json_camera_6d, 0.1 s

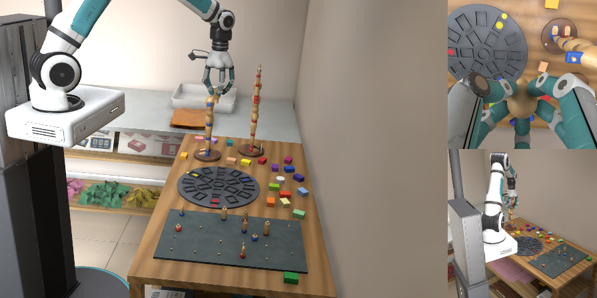R -25 -216 1580, -8 91 41, 82 -18 54, 27, tips 0 -22 146, 21 -7 146, 13 17 146, -13 17 146, -20 -7 146. Base. Camera 790, 6 -91 -41
{"arm": {"position": [-0.025, -0.216, 1.580], "rotation": [-0.562, -0.380, 0.735, 0.824, -0.176, 0.539], "gripper": 0.027, "thumb": [0.000, -0.022, 0.146], "index": [0.021, -0.007, 0.146], "middle": [0.013, 0.017, 0.146], "ring": [-0.013, 0.017, 0.146], "little": [-0.020, -0.007, 0.146]}, "base": [0.000, 0.000, 0.000]}

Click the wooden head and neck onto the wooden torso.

{"arm": {"position": [-0.033, -0.244, 1.623], "rotation": [-0.562, -0.384, 0.732, 0.823, -0.179, 0.539], "gripper": 0.012, "thumb": [0.000, -0.012, 0.142], "index": [0.008, -0.003, 0.139], "middle": [0.006, 0.007, 0.140], "ring": [-0.006, 0.008, 0.140], "little": [-0.009, -0.003, 0.140]}, "base": [0.000, 0.000, 0.000]}
